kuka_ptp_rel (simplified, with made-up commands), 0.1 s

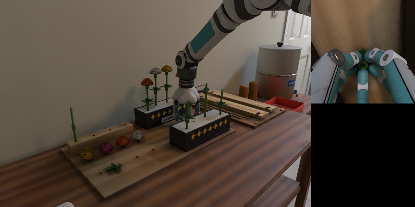R joints 32 66 61 0 52 -126, 645 -358 29, 1 0 -100, -7 100 0, 19, tips 0 -17 148, 16 -5 148, 11 15 148, -11 14 148, -18 -6 148. Torso joints 703. Base. Camera 278 477 441, 49 -80 -34, -86 -51 -2

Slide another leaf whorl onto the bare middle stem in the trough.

GRIP(4.5)
SET_thumb({thumb_x 0.0, thumb_y 0.5, thumb_z -1.0})
SET_index({index_x -1.3, index_y 0.6, index_z -1.8})
SET_middle({middle_x -0.5, middle_y -0.9, middle_z -1.7})
SET_ring({ring_x 0.4, ring_y -0.6, ring_z -2.5})
SET_little({little_x 1.7, little_y 0.1, little_z -1.5})
